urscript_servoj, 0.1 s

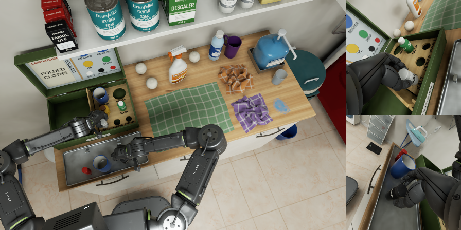R joints 95 43 -115 129 68 -35 16, 368 -33 973, 0 0 -100, 22 97 0, 46, tips 13 10 105, 19 68 106, 5 68 105, -8 34 56, -17 33 50. L joints 94 31 -110 100 57 -46 58, 561 46 981, 0 0 -100, -88 47 0, 23, tips 13 -21 104, 20 -57 105, 5 -57 105, -9 -36 47, -18 -35 43. Torso joints 784. Base. Camera 117 -214 2077, 36 -7 -93, -17 -98 1
servoj([1.6544, 0.7519, -2.0135, 2.2459, 1.1933, -0.6036, 0.2831]) # right
rq_move(110) # right
set_thumb([0.013, 0.010, 0.105]) # right
set_index([0.019, 0.068, 0.106]) # right
set_middle([0.005, 0.068, 0.105]) # right
set_ring([-0.008, 0.034, 0.056]) # right
set_little([-0.017, 0.033, 0.050]) # right
servoj([1.6351, 0.5497, -1.9264, 1.7406, 1.0008, -0.8019, 1.0052]) # left
rq_move(181) # left
set_thumb([0.013, -0.021, 0.104]) # left
set_index([0.020, -0.057, 0.105]) # left
set_middle([0.005, -0.057, 0.105]) # left
set_ring([-0.009, -0.036, 0.047]) # left
set_little([-0.018, -0.035, 0.043]) # left
set_torso([0.784])
set_base([0.000, 0.000, 0.0000])

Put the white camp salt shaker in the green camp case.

servoj([1.6444, 0.7527, -2.0168, 2.2423, 1.1806, -0.5996, 0.2836]) # right
set_index([0.019, 0.068, 0.105]) # right
set_middle([0.006, 0.068, 0.105]) # right
set_ring([-0.009, 0.034, 0.055]) # right
set_little([-0.018, 0.033, 0.050]) # right
servoj([1.6210, 0.5456, -1.9279, 1.7345, 0.9840, -0.7970, 1.0127]) # left
rq_move(227) # left
set_thumb([0.015, -0.040, 0.098]) # left
set_index([0.019, -0.046, 0.102]) # left
set_middle([0.005, -0.046, 0.101]) # left
set_ring([-0.009, -0.036, 0.046]) # left
set_base([0.000, 0.000, -0.0001])
